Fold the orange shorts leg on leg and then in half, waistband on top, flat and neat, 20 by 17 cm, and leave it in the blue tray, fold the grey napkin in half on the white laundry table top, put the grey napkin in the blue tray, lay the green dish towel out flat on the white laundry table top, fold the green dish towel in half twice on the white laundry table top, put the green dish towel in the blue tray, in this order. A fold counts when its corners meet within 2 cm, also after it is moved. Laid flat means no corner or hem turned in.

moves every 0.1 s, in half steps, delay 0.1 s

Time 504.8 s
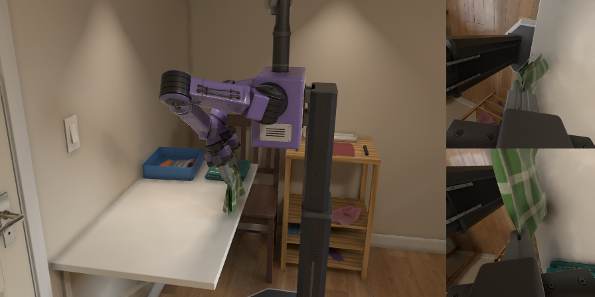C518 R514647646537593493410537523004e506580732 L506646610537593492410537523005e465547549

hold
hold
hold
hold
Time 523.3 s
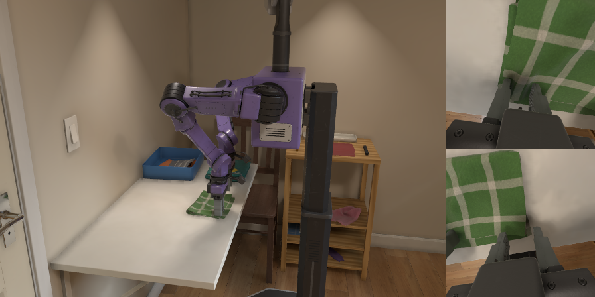C518 R505671653501600500521500598040e503580728 L496682615500600500521500598025e462561576

hold
L500500500500500500493
L499500498
hold
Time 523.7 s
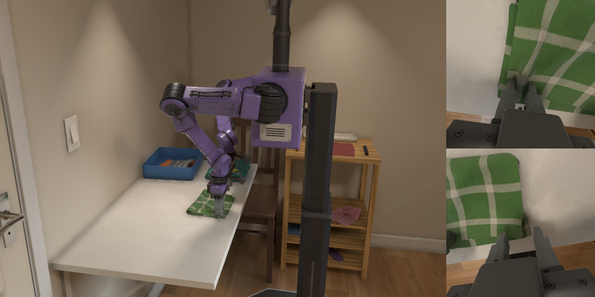C518 R505671653501600500521500598040e503580728 L496682615500600500521500598018e462561576

hold
hold
L500500500500500500494
hold
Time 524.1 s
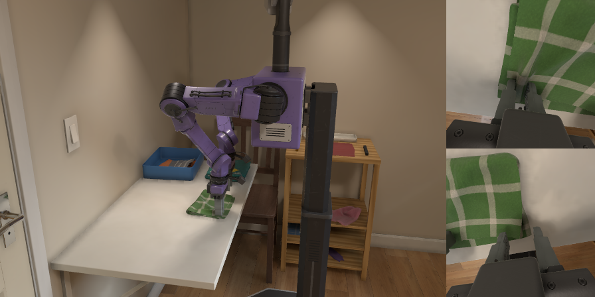C518 R505671653501600500521500598040e503580728 L496682614500600500521500598018e462561576

hold
L499502498
L499502498500500500493
L499500498500500500493
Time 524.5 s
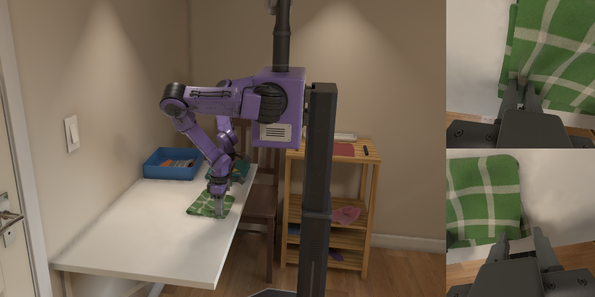C518 R505671653501600500521500598040e503580728 L496682614500600500521500598011e462561576

L499502498500500500495
L500502500500500500495
L502502499499500498495
hold
hold
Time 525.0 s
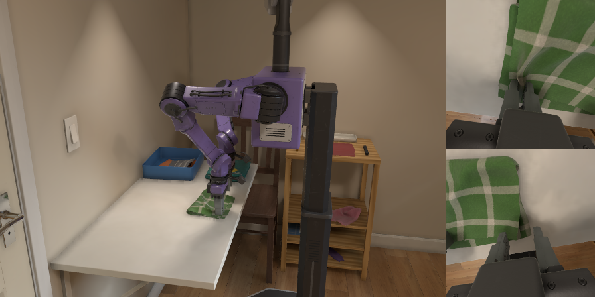C518 R505671653501600500521500598040e503580728 L496682614501600500522500598011e462561575

hold
R503522485500500500504
R507542474
R508548473
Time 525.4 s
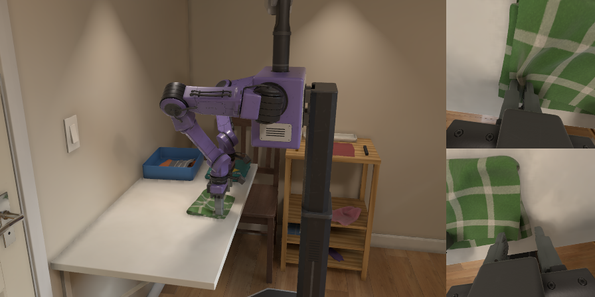C518 R505673652501600500521500598044e503580728 L496682614501600500522500598011e462560575

R505540484e499532480
R502530495e504524491
R500526500500500500494e505520497 L500502500
R499518498
